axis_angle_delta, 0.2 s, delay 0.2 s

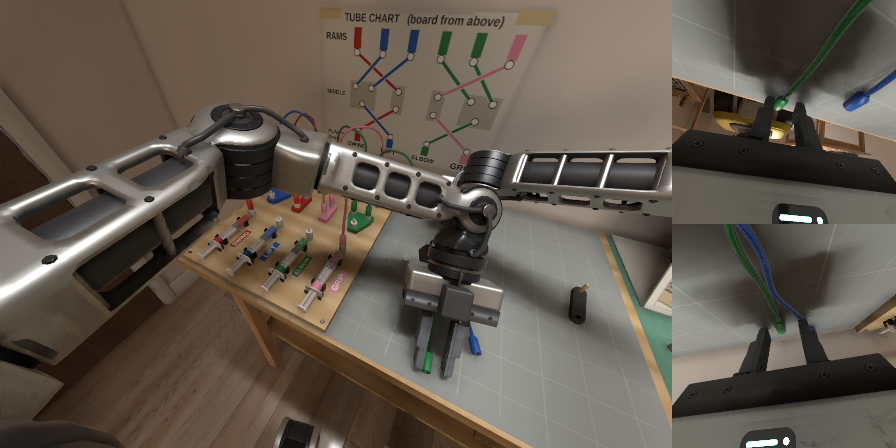R 620 -155 20, 63 -10 -77, 16 99 0, 37. L 263 -86 17, -64 4 -77, -5 -100 -1, 26. Base. Head 13 43. Camera 120 18 379, 71 16 -68, 22 -98 0

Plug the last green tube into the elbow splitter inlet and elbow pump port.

right position: 0.1 0.6 0.2; rotation: -0.05 0.90 0.42 0.3; gripper: 3.8
left position: 0.0 0.0 -0.3; rotation: -0.31 -0.87 0.38 0.1; gripper: 2.6
base: 0.0 0.0 0.0
